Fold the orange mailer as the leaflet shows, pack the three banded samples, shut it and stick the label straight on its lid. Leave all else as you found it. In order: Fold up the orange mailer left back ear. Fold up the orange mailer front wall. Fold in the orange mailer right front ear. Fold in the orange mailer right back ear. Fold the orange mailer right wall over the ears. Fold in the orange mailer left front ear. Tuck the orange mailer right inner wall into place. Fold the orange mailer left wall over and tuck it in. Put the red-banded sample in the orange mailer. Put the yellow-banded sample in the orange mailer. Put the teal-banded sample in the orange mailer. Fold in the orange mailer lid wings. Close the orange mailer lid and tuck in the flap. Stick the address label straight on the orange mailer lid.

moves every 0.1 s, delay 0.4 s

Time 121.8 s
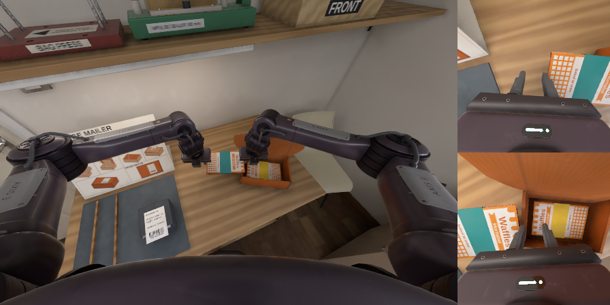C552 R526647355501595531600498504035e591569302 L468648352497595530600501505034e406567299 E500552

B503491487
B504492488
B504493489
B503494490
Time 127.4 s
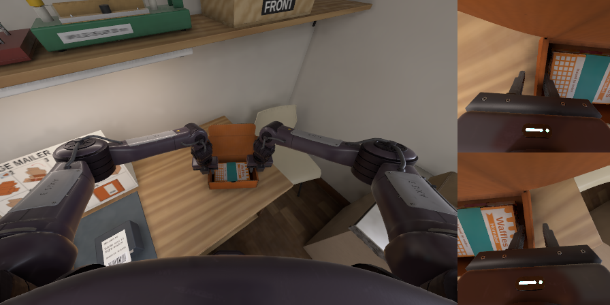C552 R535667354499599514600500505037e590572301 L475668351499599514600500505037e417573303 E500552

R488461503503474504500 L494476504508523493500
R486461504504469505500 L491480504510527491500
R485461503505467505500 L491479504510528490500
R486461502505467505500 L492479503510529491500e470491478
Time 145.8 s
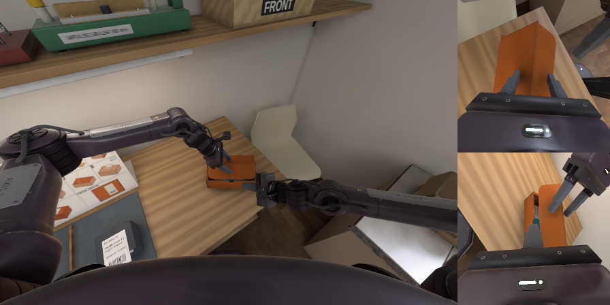C552 R511638320436562545496438579000e624568267 L502638342553585502502500400058e405563299 E500552

hold
hold
hold
R499500499
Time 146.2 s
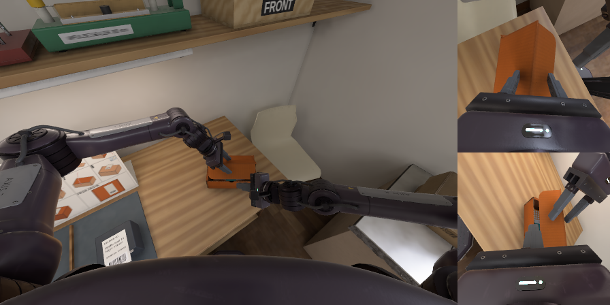C551 R510638320436562545496438579000e623567268 L502638342553585502503500400058e405563300 E500552

hold
hold
R500500500
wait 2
R494509516500503500500 L499501495500502500500
R490518533500506500500 L498503492500504500500
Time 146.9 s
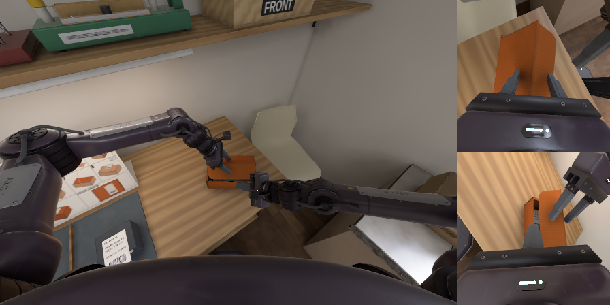C551 R510638320436562545496438579000e623568268 L502638342553585502503500400058e405563300 E500552

R492520534500504500500 L497504493
R497517528 L498504495
R500514519 L500506493
R500512510 L500508492
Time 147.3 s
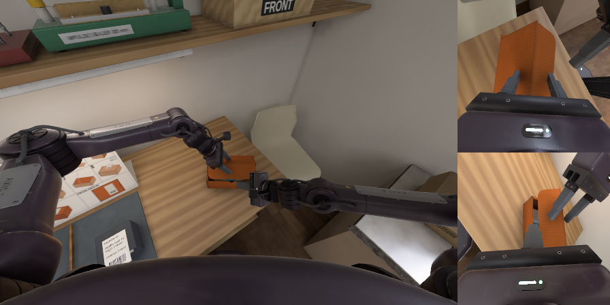C551 R508641326437562547499438579000e619571274 L502638342553585501500501400058e404563300 E500552

R500510502 L500511491
R500508498 L501514490
R499505494501501500500 L501516489
R500500491 L500517490
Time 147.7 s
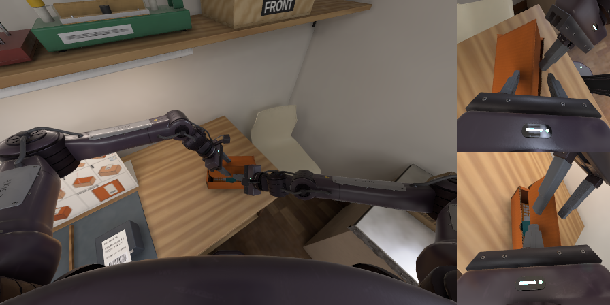C552 R507649336438562548500439579000e615575278 L501641339553585500499501400058e404564298 E500552

R504495482 L500516492
R510491474 L499515494
R520486475 L499514496
R529481483 L500513496
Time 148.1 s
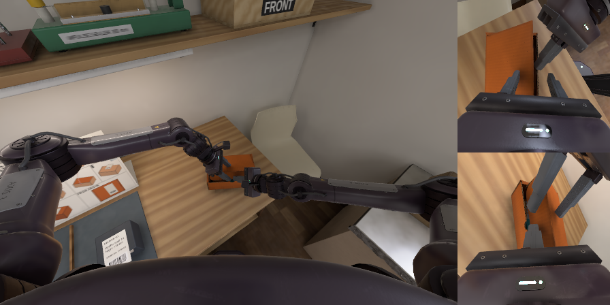C552 R507653334439562549501439579000e615576277 L502646337553585501499501400058e403567298 E500552

R533479487 L500511498
R531479489 L500510498
R518488492 L500508499
R505496497 L499506499
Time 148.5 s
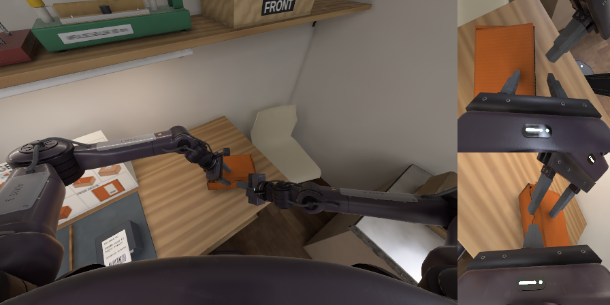C551 R514648326439562549501438579000e623571266 L501653335553585500499500400058e404570297 E500552

hold
L499501499
hold
hold
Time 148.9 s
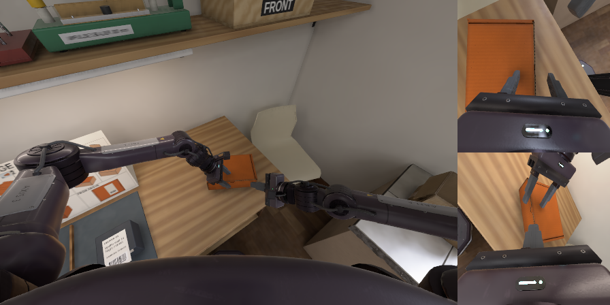C551 R525641322439562549501438579000e628564257 L501657335553585500499501400058e405572298 E500552

R479500489510496502530e495510510 L501484506500500500460e503490505
R461501479519493504500 L504470516499500499460e505484508
R459501476519494504500 L508472531500499498460e515487513
R462501477516494503500 L510483538
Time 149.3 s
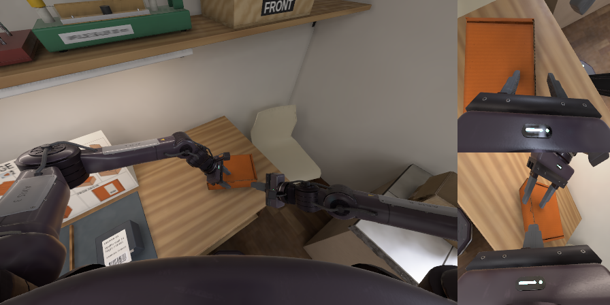C551 R525641322439562549501438579000e628564257 L501657335553585500499501400058e405572297 E500552

R461502477514493503500 L507491526500499499500
R459503475512492503500 L502497508500500499460
R454503471510490503500 L499499499501500500468
R449503468508489503500e470531518
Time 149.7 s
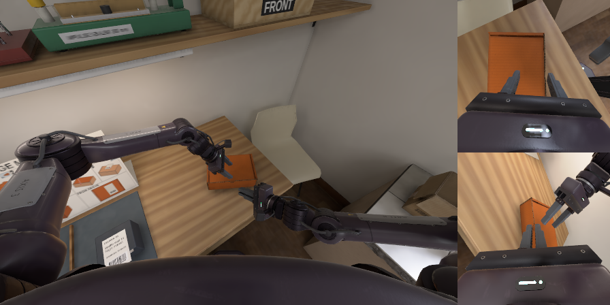C551 R508641313431545557497420560020e623576264 L505647347554584500500500400047e411567302 E500552

R448505468506488502500e467528519 L499499499
R449506469504488501500e466526516
R452505471503489501500e467523513
R455505471503489501500e467520512
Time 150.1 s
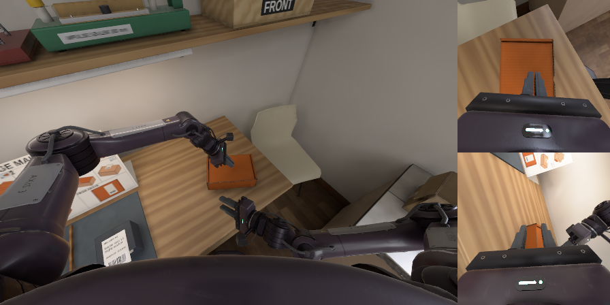C551 R488643301421532552494411546030e611591270 L505646349555584500500500400000e412566303 E500552

R456505471503489501500e467517511
R456505471503489501500
R456505471503489501500
R456505471503489500500
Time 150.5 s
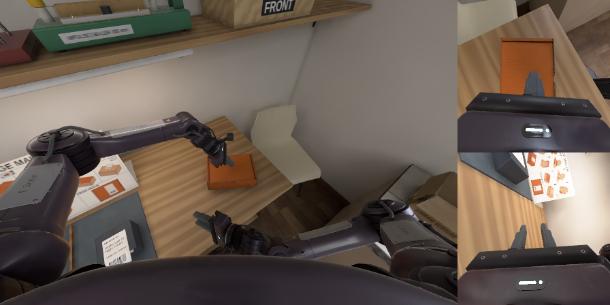C551 R466646288412528539488409539030e596602276 L506646349555584500500500400000e412566303 E500552

R458505469503491500500
R460505468502494501500e462513498
R463505467501496500500
R466505466501497500500
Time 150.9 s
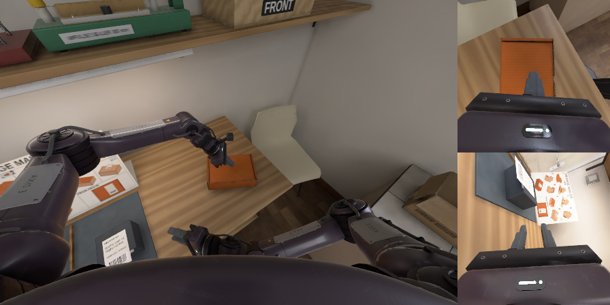C551 R446648276406525525483407532030e580609279 L506646349555584500500500400000e412566303 E500552

R467506464
R469505466
R482502479
R496500493
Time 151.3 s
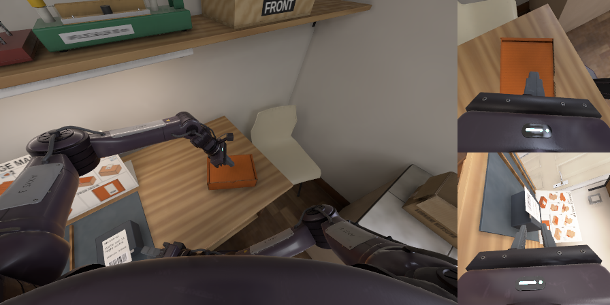C551 R429651261405524518482406529030e563616275 L506646349555584500500500400000e412566303 E500552

hold
R502499500
hold
hold
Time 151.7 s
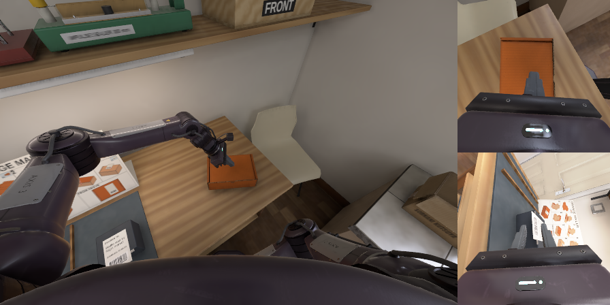C551 R420653252405524518482406528030e554619269 L506646349555584500500500400000e413566303 E500552

R491501503
R482503507
R478504508499500500500
R480503507
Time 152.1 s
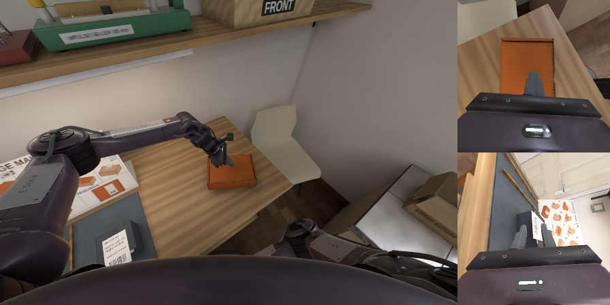C551 R420652252405524518481406528030e554619268 L506646349555584500500500400000e412566303 E500552

R489501504
R498500500
L502499499500500500500
R501499499500500500470
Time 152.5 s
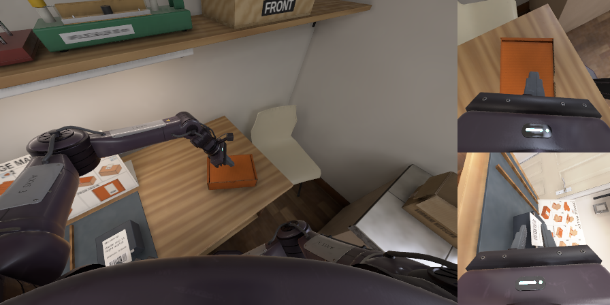C551 R411654256405524518482406529030e547619267 L506646349555584500500500400000e413566303 E500552

hold
hold
hold
hold
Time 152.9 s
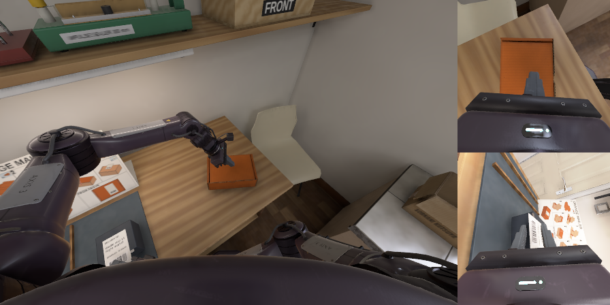C551 R410654256405525518481406529030e546619267 L506646349555584500500500400000e413566303 E500552

hold
hold
hold
hold
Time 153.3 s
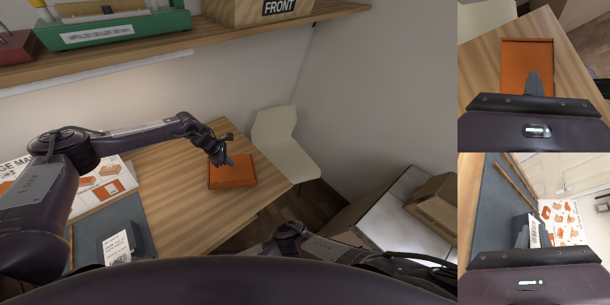C551 R410654256405525518481406529006e546619267 L506646349555584500500500400000e413566303 E500552

hold
R501490499e500497508 L505491511500498500500
R500476499 L509482524500496500500
R499467501500500500500 L512478529500496500500
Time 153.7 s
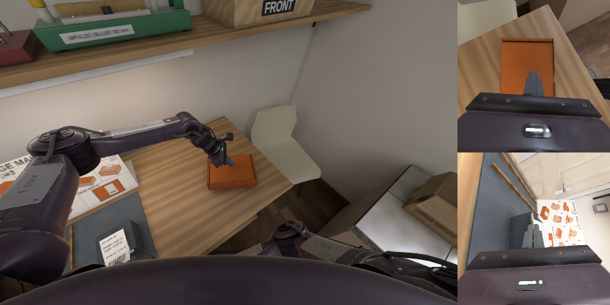C551 R410653257405524518482406529000e546619267 L506646349555584500500500400000e412567303 E500552

R502469502 L511481527500496500500
R512476506 L507488516500497500500
R525485510 L502495504
R536490516
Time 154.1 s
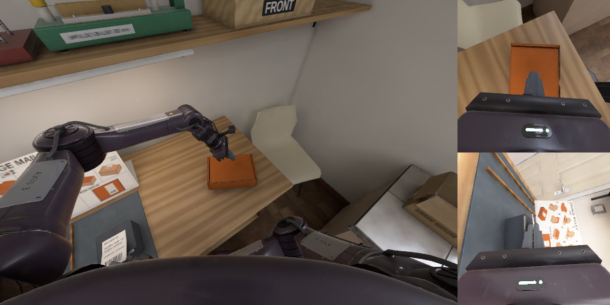C551 R410645257405524518481406529000e546617271 L509640358555584503504500400000e418564306 E500552

R543494519e543488518
R545496522500501500500e545486516
R544497524500502500500e544485511
R542498527500504501500e541485507
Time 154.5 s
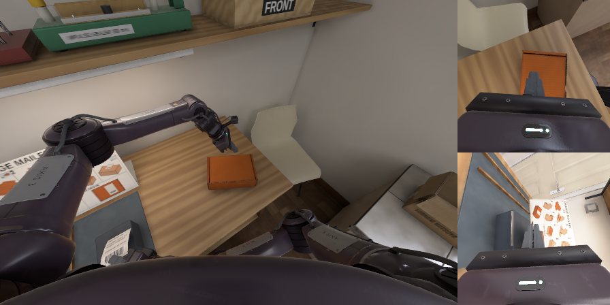C551 R419637262405525518481406529000e557615276 L510637363555583504507500400000e421562307 E500552

R539500530500506501500
R537501533500509500500
R536501537500511500500
R535502538501511500500
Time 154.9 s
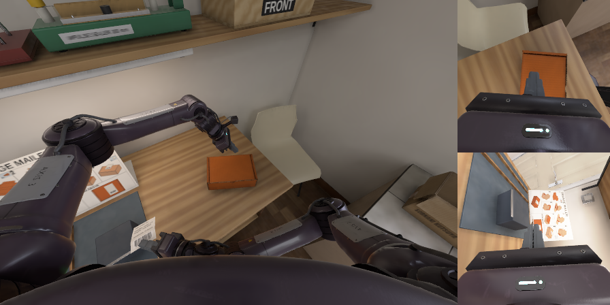C551 R439636273405525521482406530000e576609281 L510638362555584504507500400000e420562307 E500552

R535502538501511500500
R536501540500512500500e523486496
R536502540500512500500e522486497
R537502541500512500500e521486495
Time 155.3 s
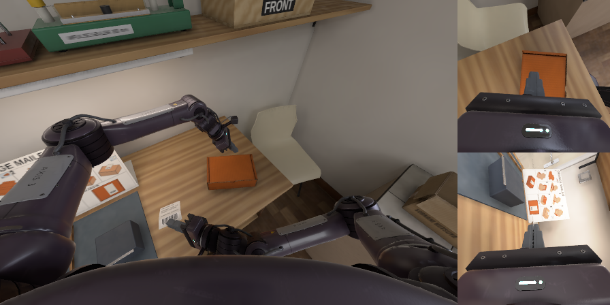C551 R455637289410525535487406532000e590604279 L510637362555584504507500400000e420562307 E500552

R539502541500511500500e521485494
R539502540501509500500e520484495
R537502538500508500500e518484496
R535501535500506500500e516483497
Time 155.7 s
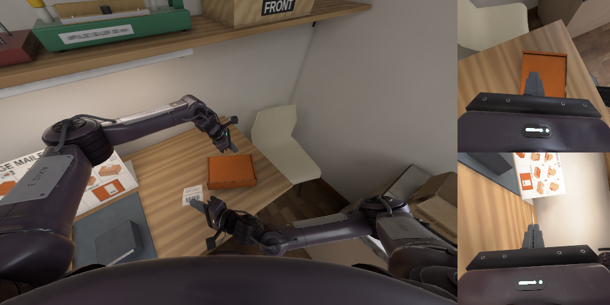C552 R471638307418525551493406534000e600598277 L510638362555584504507500400000e420563307 E500552

R533501532500504500500 L500499499
R532501531
R533499531
R535500531
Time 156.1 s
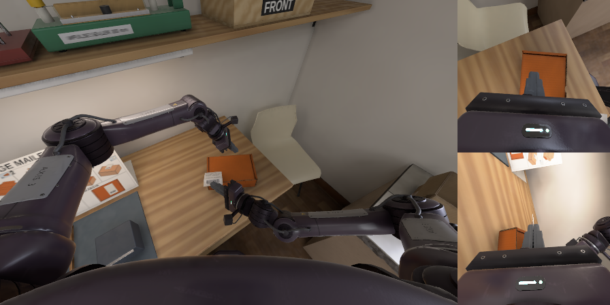C552 R488638325424525560497406535000e609590274 L510637362555584504507500400000e420562307 E500552

R533500530501499500500
R520500518
hold
R499499499
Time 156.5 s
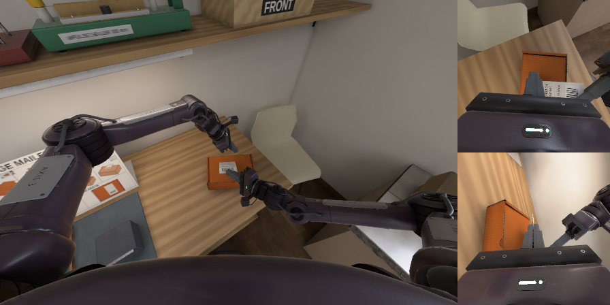C552 R503639339425525562498406535000e615583272 L510637362555584504507500400000e420562307 E500552

hold
hold
hold
L499500499
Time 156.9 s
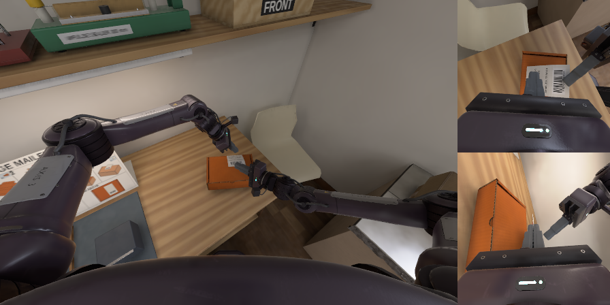C552 R508639344424524561498406534000e617581271 L510637362555584504507500400000e420562307 E500552

L498500499
hold
hold
hold
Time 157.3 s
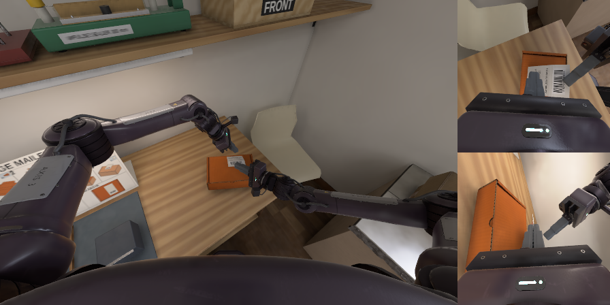C552 R508639344425524561497406534000e617581271 L510638362555584504507500400000e420563307 E500552

R500507499
R500514500
R499513499
R499510498e495503505
R500511496
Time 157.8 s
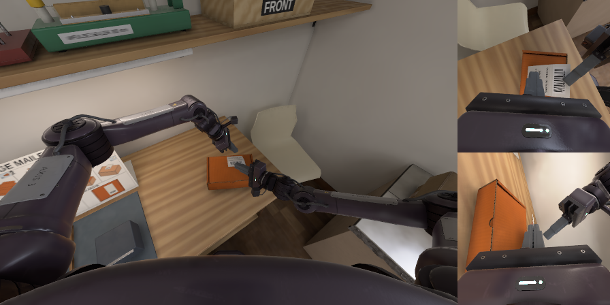C552 R508639344425524561497406534000e616581272 L510638362555584504507500400000e420563307 E500552

R500511493 L499501499
R499513492 L500512499
R500514494 L501524498
R500512496 L501530499
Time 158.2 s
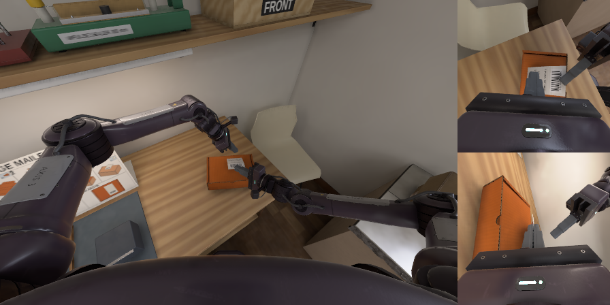C552 R508645344425524561497406534000e614584273 L510638362555584504507500400000e420563307 E500552

R500510496 L500528500
R499505497 L499516499
L499504498
hold
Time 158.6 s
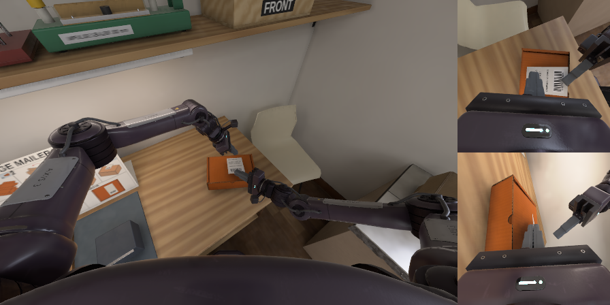C551 R509651342425524561497406534000e613587272 L510645362555584504507500400000e423567307 E500552

hold
hold
hold
L500505499
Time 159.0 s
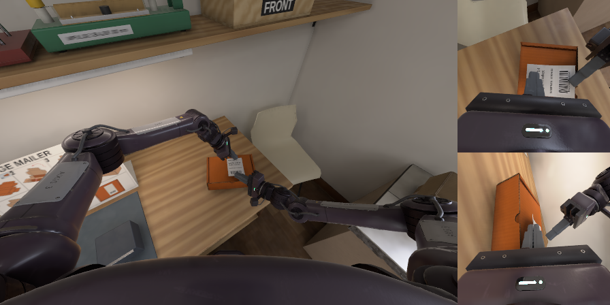C552 R509654341425524561498406534000e612588272 L510652362555584504507500400000e423569306 E500552

R499499499500499500524 L500510499
R499498499 L499512498
R499496499500500500500 L499510499
R499496498 L499506499
R500496498
